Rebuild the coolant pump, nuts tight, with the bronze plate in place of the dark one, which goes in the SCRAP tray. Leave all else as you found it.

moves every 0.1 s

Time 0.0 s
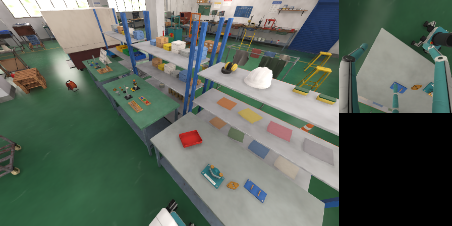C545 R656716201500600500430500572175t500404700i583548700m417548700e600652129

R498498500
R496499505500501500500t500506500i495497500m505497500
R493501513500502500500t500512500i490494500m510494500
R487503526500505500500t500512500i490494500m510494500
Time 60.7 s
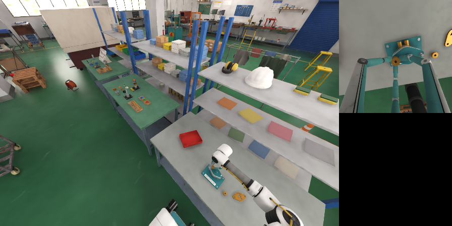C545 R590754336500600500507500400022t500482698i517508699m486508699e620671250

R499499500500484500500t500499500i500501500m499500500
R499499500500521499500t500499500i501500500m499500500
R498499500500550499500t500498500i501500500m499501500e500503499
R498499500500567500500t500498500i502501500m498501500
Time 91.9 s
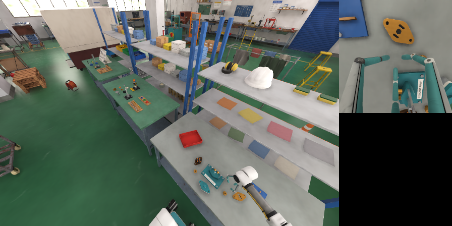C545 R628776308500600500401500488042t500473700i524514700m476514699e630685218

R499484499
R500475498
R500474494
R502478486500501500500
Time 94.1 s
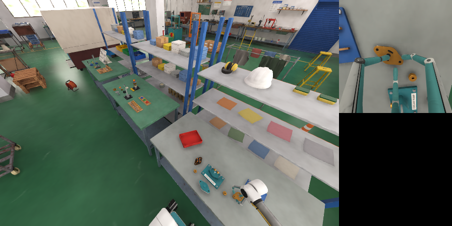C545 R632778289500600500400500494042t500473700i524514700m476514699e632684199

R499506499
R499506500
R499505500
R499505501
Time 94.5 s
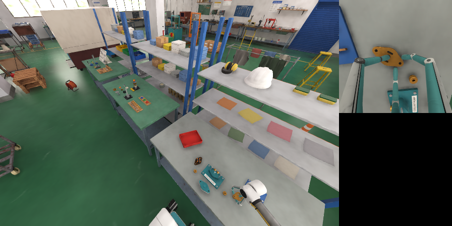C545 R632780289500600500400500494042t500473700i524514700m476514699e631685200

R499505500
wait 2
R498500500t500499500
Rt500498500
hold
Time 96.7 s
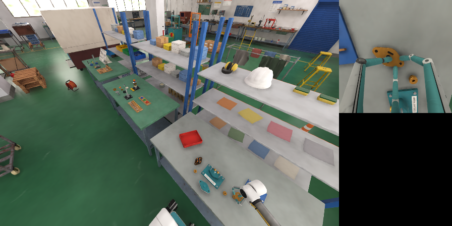C545 R632780289499600500400499494026t500482697i518510698m482510698e631685199

R502464501500506499500
R507467502500522499500
R515475503500540500500
R523484503500557500500e501497501
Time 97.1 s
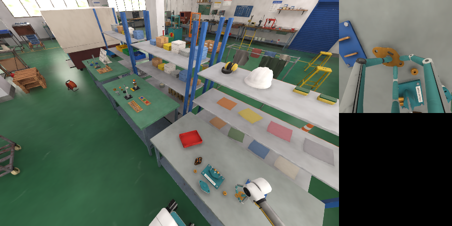C545 R634770289500600500401500515026t500482697i518510698m482510698e632682199

R526490503500566500500e500501502
R527494503500571500500e500502504
R527497504500573499500e499504505
R528498504500574499500e499505507
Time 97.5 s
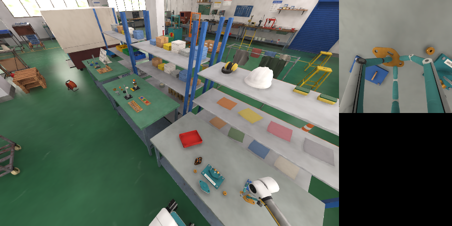C545 R644767290500600500441500581026t500482697i518510698m482510698e632682200

R528498504500575499500e498507507
R528499503500575500500e498507507
R528499502500575500500e498507508
R528499503500574499500e499504511
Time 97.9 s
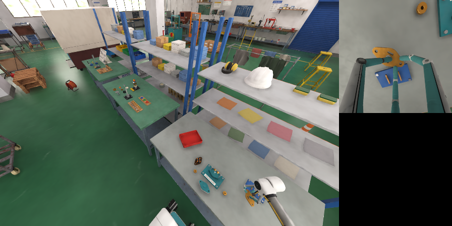C545 R654768291500600500523500597026t500482697i518510698m482510698e631684202

R528498503500574499500
R528498503500574499500
R528498503500574499500
R527499503500574500500e497507517
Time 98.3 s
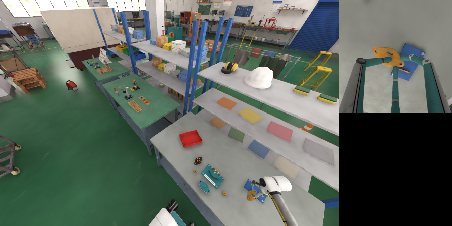C545 R662768292500600500583500555026t500482697i518510698m482510698e631686206

R527500503500575500500e497505518
R527501504500575500500e496504519
R527502503500573499500e496505520
R524507503500563499500e495507521
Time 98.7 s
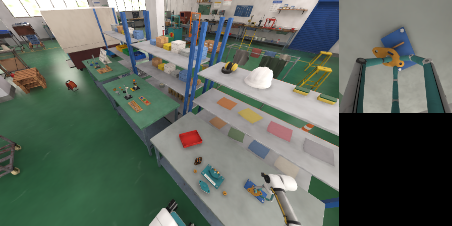C545 R673769293500600500593500462026t500482697i518510698m482510698e629688212

R521511502500550499500e494508520
R513515501500531499500e495508516
R506516500500516500500t500533486i454474475
R500512500t500524491i465481483m535480483
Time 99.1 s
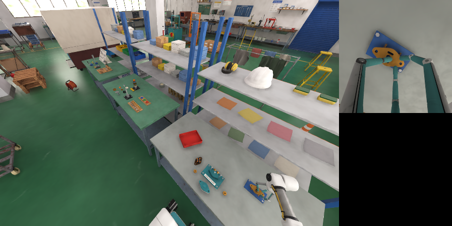C545 R679774294500600500567500425026t500482697i518510698m482510698e628690217

Rt500506499i487493496m513493496
Rt500492503i503503501m496503501
Rt500490503i506504502m494505502
Rt500489503i507505502m493506502
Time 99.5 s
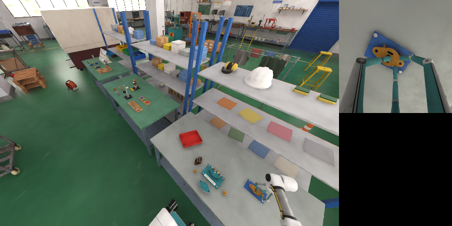C545 R679776294500600500566500425035t500475699i520511699m480512699e628691218

Rt500496501i504503501m496502501
Rt500500499i500501500
Rt500501499m500499499
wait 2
R499492500t500495500i505502499m495503500
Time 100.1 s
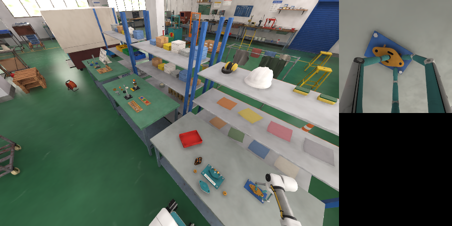C545 R679776294500600500566500425043t500472699i524514700m476514699e628691218

R499486500500499499500t500489500i510505499m490506500
R498483500500493499500t500485500i514508500m487508500
R497487500500484500500t500484500i515509500m485509500
R496491500500468500500t500487500i512507500m488507500
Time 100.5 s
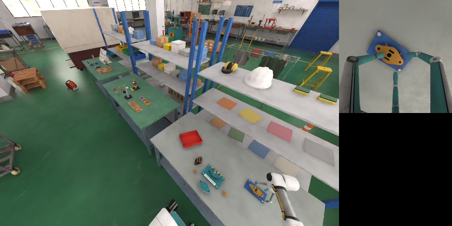C545 R679772294500600500574500432081t500453699i541524699m459523699e628689217

R496493501500452500500
R494494501500440500500e503492499
R493494502500435500500e503491500
R493495502500433500500e502492500
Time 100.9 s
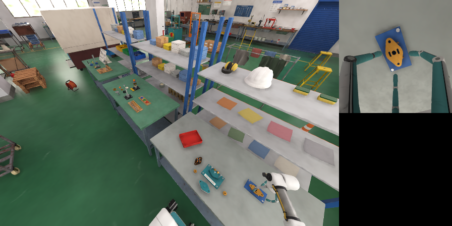C545 R678770294500600500600500493091t500448699i545526699m455526699e629687216

R493497502500433500500e502493501
R493497502500433500500
R493497502500433500500
R492497502500433500500
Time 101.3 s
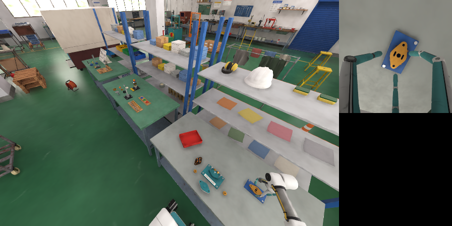C545 R676770295500600500582500557091t500448699i545526699m455526699e630685215

R493498502500433500500
R492499502500433500500e502495503
R493499502500435500500
R494500502500444500500
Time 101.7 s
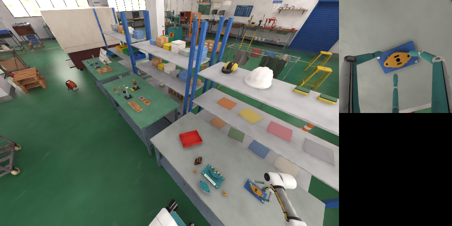C545 R674770296500600500519500598091t500448699i545526699m455526699e630683215

R495503501500457500500
R496506501499474500500
R497508501
R498506500
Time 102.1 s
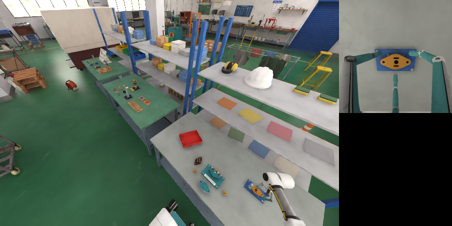C545 R673771297500600500481500598091t500448699i545526699m455526699e630684216

hold
hold
hold
hold
R498504500
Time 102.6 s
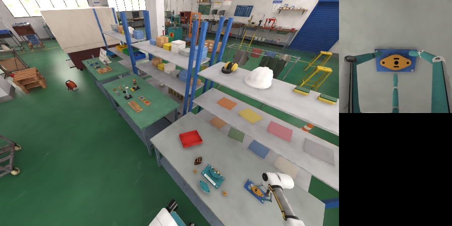C545 R673773296500600500480500598091t500448699i545526699m455526699e630684216

R498510500
R498513500
R499512500
hold
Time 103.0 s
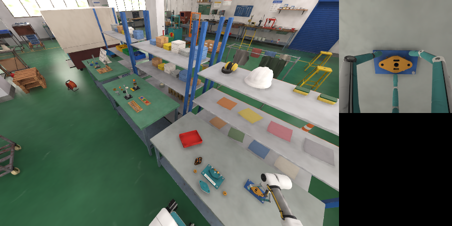C545 R673777296500600500480500598091t500448699i545526699m455526699e629686217

R498503499
hold
Rt500503500i497498500m503499500
Rt500509500i493496500m507496500
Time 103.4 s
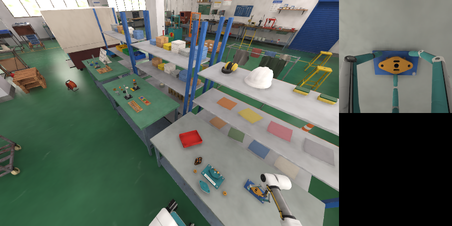C545 R673778296500600500480500598087t500450699i544525699m457525699e629686217

Rt500512500i489494500m510494500
Rt500512500i490494500m510494500
Rt500512500i490494500m499501500
Rt500501500i499499500m502499500
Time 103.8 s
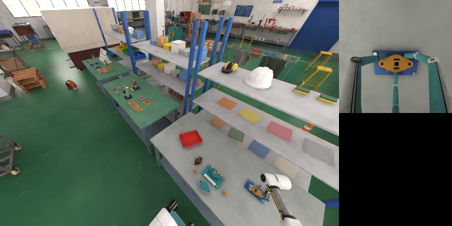C545 R673778296500600499480500598063t500465699i531518699m462522700e629686217

Rt500504498i492496498m510494498
Rt500516496i480488495m525485495
Rt500522495i473485492m530483492
Ri474488493
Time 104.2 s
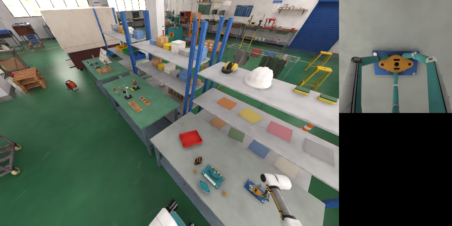C545 R673778296500600500480500598056t500469698i529512698m465521699e629686217

Rt500518496i475492493m530482492
Rt500517496i475494494m528481493
Ri474495493
hold
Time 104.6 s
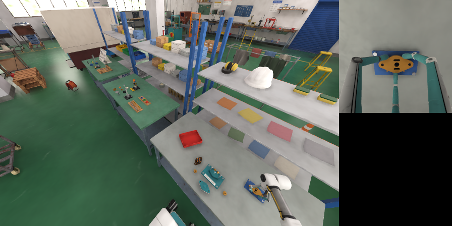C545 R673778296500600500480500598056t500470698i528513698m464521700e629686217

hold
R499491500
R498483501i475495494
R492475503
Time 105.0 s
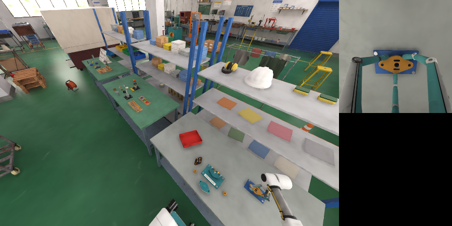C545 R673776296500600500480500598056t500470698i526515698m463521700e629686216

R484472505
R471470510e504487495
R461471514t500515496m532483491
R450473518
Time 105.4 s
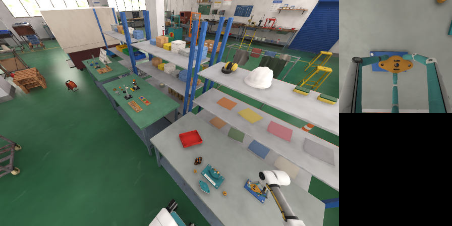C545 R664766300500600500480500598056t500471698i526516698m462521700e631682214

R443475520
R440475522
R439475522t499514497i475495493m533483491
R439475522
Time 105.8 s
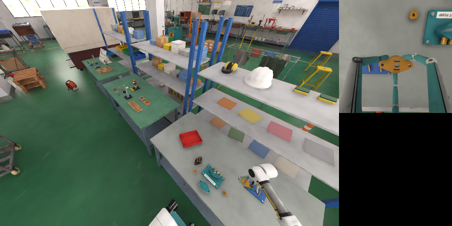C545 R645759307500600499480501598056t500471698i526516698m462521700e631681216

R440475522500499500500e498495516
R440476522e497494519
R439476523t499513497m533484491e496494522
R438478522e494497525
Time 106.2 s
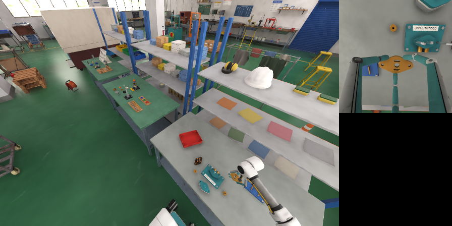C545 R625751315501600500479500598056t500471698i526517698m462522700e630679222

R438480522e493497526
R439483522t499512498i476494494m534484491e491498529
R441486522e490499529
R447491519e489502528
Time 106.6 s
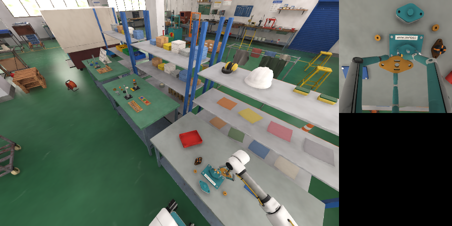C545 R606746323501600500479500598056t500471698i526517699m462522700e627679232

R455497516500499501500e490504523
R467506511t499511497i476495493e492507515
R478513507e494509509
R488515504e496509503
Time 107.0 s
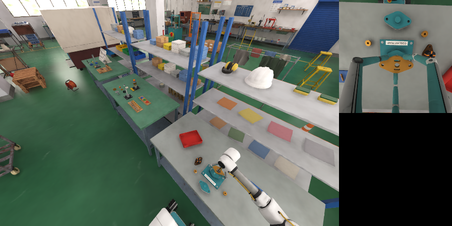C545 R595749326500600499478501598056t500471698i526517699m462522700e625680239

R495514501t499510498
R498508500501500500500
R498504500
hold
